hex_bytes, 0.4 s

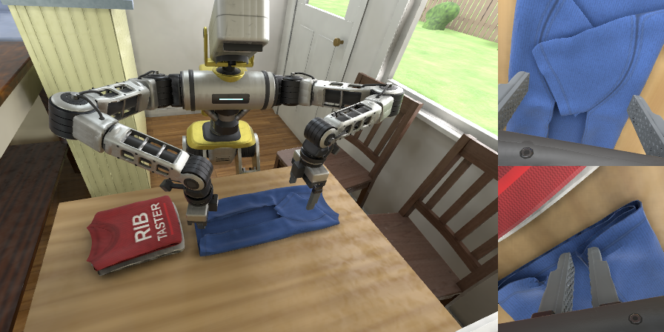R -80 591 457, 1 99 14, 0 -14 99, 16. L 203 533 538, 0 100 1, 33 1 -95, 100. Base. Camera 1395, 6 64 77, 100 -9 0

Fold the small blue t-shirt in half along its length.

7F479C7D592E812789C85800800800800800800172800800800
